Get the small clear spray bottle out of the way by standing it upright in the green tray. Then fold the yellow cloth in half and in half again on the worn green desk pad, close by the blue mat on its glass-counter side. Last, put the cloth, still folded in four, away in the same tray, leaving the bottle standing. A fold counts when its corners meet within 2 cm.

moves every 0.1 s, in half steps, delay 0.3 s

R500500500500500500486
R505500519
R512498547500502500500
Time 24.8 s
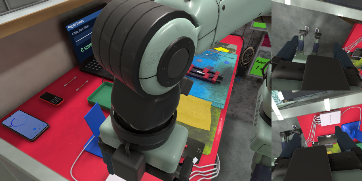C540 R500576284500600500411500546094e557519332 L584568247500600500411500546094e651516279

R519494582500504500500
R525492605500504500500
R529492617500506500500
R531492623
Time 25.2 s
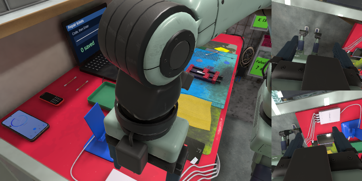C540 R501576289500600500411500546080e558517335 L584568247500600500411500546094e651516279

R531492623500506500500
R531492623
R530492622502506499500
R528492623502506499500
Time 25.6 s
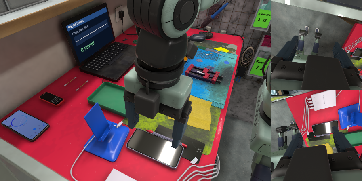C540 R506574310500600500413500549080e566509352 L584568247500600500411500546094e651516279

R530494624502506499500
R531494623
R531492623502504499500
R530492622502506499500
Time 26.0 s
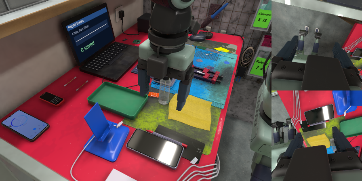C540 R512573335500600500415500553080e578504371 L584568247500600500411500546094e651516279

R530492622502506499500
R530494622500506500500
R530492619500504500500
R529494617500506500500
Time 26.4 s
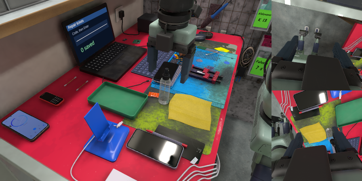C540 R517572354500600500416500555080e586504380 L584568247500600500411500546094e651516279

R522494589
R513498548
hold
R501500502502500499500
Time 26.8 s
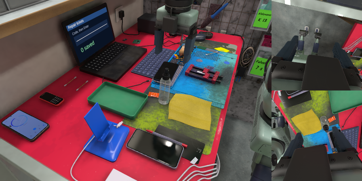C540 R523570376500600500418500558080e596505389 L584568247500600500411500546094e651516279

R500500500
R498500501500500500495
R496516508500506500500
R492542522500516500500
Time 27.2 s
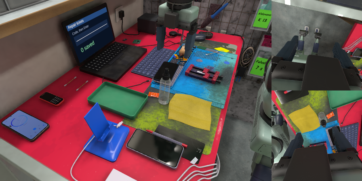C540 R524570380500600500419500558080e598505391 L584568247500600500411500546094e651516279

R490570536500526500500
R488584546500534500500
R491568537500528500500e479500496
R495538522
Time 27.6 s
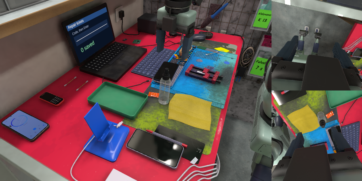C540 R523575382500600500422500563075e597505390 L584568247500600500411500546094e651516279

R498512507
R500502500501502502500
hold
R500500500
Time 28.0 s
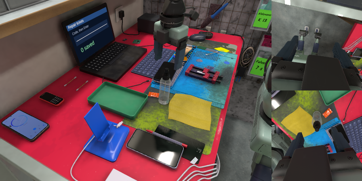C540 R522585388500600500432500573075e594505389 L584568247500600500411500546094e651516279

hold
R500516500
R501540502
R503570500
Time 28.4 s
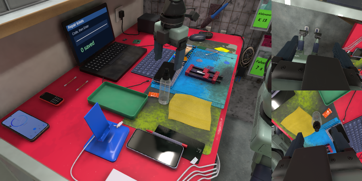C540 R522586388500600500433500574075e594505389 L584568247500600500411500546094e651516279

R503592500
R503594500
R504582502
R502554503
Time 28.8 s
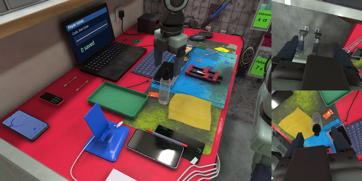C540 R522596388500600500433500574075e590505388 L584568247500600500411500546094e651516279

R501526502
R500508500
hold
hold
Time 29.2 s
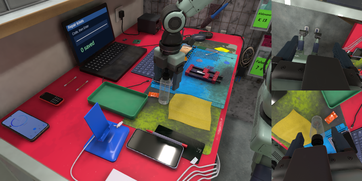C540 R523608388500600500433500574075e584506386 L584568247500600500411500546094e651516279

R500500500500500500460
R500500500500500500460
R500500500500500500460
R500500500500500500460
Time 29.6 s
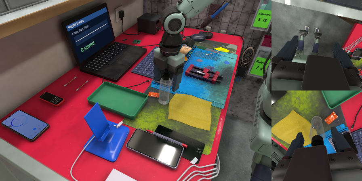C540 R523608388500600500432500574075e584506386 L584568247500600500411500546094e651516279

R500500500500500500490
R500500500500500500490
R500498500500500500490
R500486500
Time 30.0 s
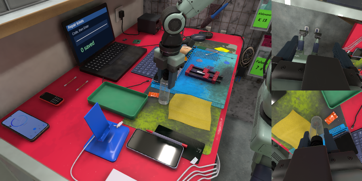C540 R523608388500600500433500574038e584506386 L584568247500600500411500546094e651516279

R500468500
R500446500
R500430500
R500440500
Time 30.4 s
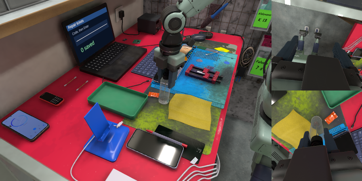C540 R523607388500600500432500574037e584506386 L584568247500600500411500546094e651516279

R500466500
hold
R500498500
hold
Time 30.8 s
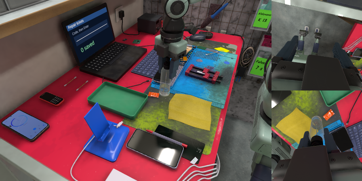C540 R523595388500600500432500574037e591505388 L584568247500600500411500546094e651516279

hold
R480500503500502500500
R448500505500506500500
R422500508499510498500
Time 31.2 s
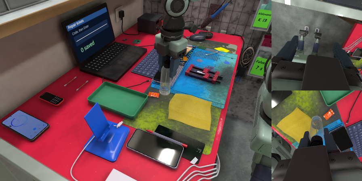C540 R523595388500600500432500574037e591505388 L584568247500600500411500546094e651516279

R412502508500512500500e415514460
R413502510500512500500e417518456
R418500509501512502500e424522466
R422496508501510502500e437526491
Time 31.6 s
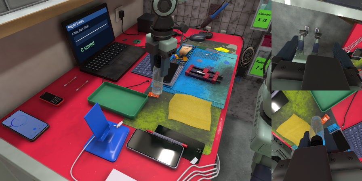C540 R514595389501600499436501577037e583506385 L584568247500600500411500546094e651516279

R427496507502510503500e450536530
R428498509501510502500e454546554
R415500511500512503500e441566567
R393500513498514501500
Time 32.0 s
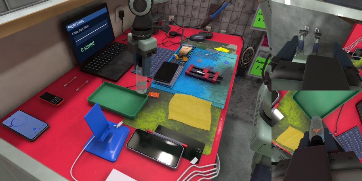C540 R499595391501600500441501581037e569510380 L584568247500600500411500546094e651516279

R382502512500516500500
R382504512500518500500
R397518508501516502500
R419548508501512502500
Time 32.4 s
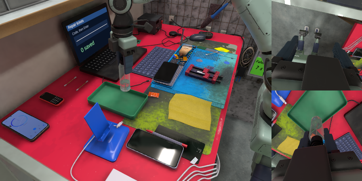C540 R480595394500600499449501586037e554526392 L584568247500600500411500546094e651516279

R447566504
R471562502
R488542501
hold
